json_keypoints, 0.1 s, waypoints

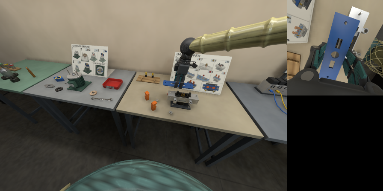R 722 -79 155, 1 0 -100, -100 -2 -1, 59. Base. Camera 131 19 532, 72 18 -67, 24 -97 0
{"arm": {"points": [720.1, -79.2, 275.1, 761.2, -78.1, 155.6, 681.8, -79.9, 154.7]}, "base": [0.0, 0.0, 0.000]}

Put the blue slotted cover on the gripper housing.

{"arm": {"points": [697.9, -99.5, 271.8, 733.9, -99.1, 152.2, 664.2, -100.0, 151.5]}, "base": [0.2, 0.0, 0.001]}
